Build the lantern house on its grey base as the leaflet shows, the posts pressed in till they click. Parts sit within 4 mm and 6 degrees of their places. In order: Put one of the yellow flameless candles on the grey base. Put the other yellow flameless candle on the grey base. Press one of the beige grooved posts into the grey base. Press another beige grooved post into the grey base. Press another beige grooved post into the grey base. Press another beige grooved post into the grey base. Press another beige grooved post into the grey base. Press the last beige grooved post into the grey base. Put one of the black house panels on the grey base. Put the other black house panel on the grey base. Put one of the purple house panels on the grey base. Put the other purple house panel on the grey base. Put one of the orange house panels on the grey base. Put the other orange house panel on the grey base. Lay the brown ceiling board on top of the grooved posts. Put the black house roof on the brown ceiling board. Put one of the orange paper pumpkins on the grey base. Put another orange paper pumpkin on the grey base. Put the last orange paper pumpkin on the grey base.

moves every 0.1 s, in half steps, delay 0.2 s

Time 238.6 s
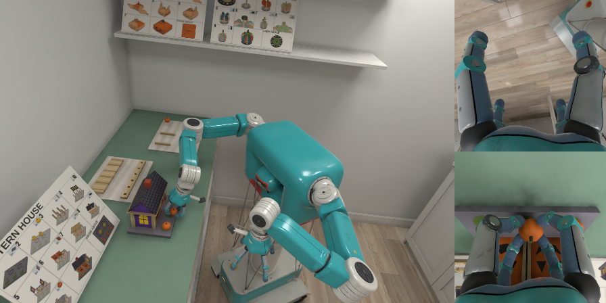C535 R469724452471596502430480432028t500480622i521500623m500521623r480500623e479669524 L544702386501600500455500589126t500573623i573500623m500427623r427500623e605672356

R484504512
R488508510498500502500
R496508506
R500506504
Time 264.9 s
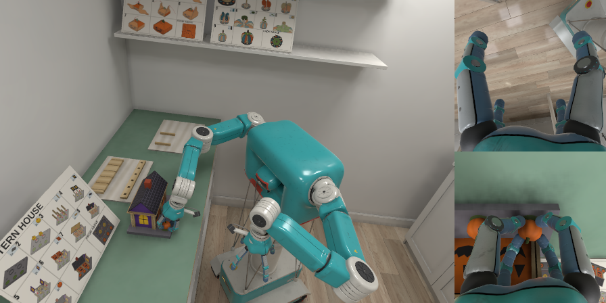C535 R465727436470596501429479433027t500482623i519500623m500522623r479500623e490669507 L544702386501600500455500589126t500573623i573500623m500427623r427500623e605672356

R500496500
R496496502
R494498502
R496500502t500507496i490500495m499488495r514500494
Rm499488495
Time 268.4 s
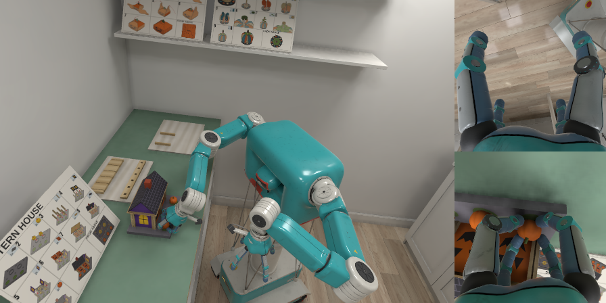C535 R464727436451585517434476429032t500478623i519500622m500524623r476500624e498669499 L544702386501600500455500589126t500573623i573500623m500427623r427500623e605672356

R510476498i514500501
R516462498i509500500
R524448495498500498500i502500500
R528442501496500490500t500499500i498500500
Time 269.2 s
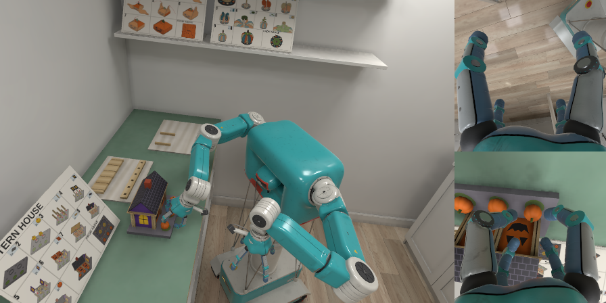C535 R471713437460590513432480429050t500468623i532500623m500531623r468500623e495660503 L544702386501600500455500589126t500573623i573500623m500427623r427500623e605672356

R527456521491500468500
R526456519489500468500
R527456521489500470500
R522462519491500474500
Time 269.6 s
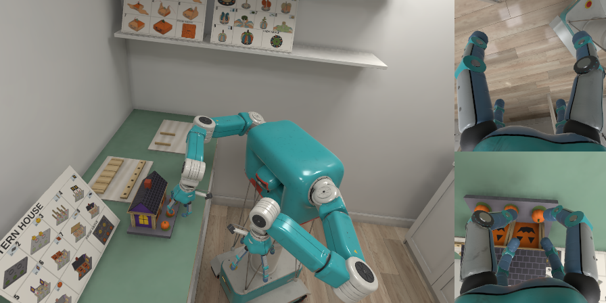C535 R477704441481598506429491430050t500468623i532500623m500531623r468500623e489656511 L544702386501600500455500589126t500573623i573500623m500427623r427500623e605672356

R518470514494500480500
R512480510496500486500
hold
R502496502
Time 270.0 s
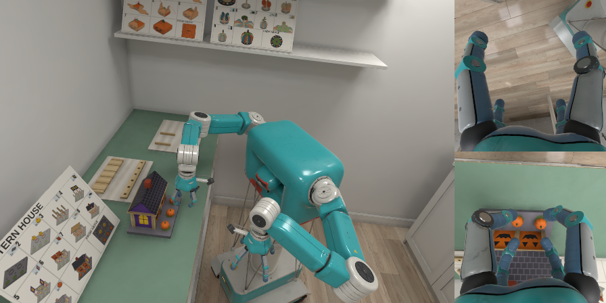C535 R482697444498600500428499431050t500468623i532500623m500531623r468500623e486655516 L544702386501600500455500589126t500573623i573500623m500427623r427500623e605672356

hold
hold
hold
hold
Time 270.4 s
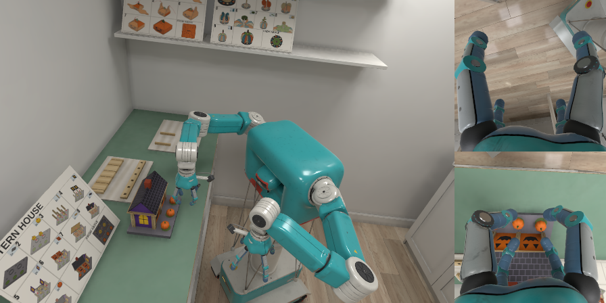C535 R482697444500600500428500431050t500468623i532500623m500531623r468500623e486655516 L544702386501600500455500589126t500573623i573500623m500427623r427500623e605672356

hold
hold
hold
hold
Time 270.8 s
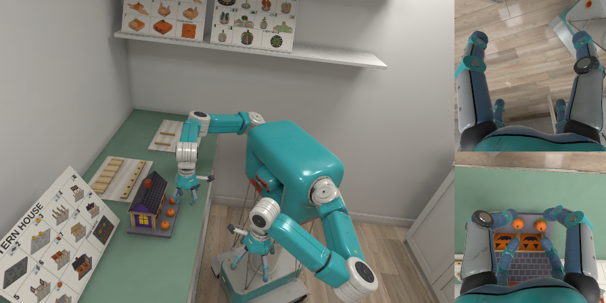C535 R482697444500600500428500431050t500468623i532500623m500531623r468500623e486655516 L544702386501600500455500589126t500573623i573500623m500427623r427500623e605672356

hold
hold
hold
hold
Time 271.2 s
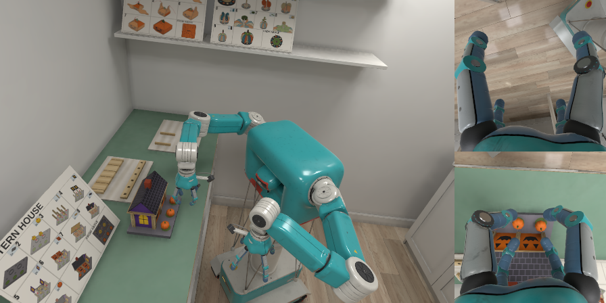C535 R482697444500600500428500431050t500468623i532500623m500531623r468500623e486655516 L544702386501600500455500589126t500573623i573500623m500427623r427500623e605672356

done
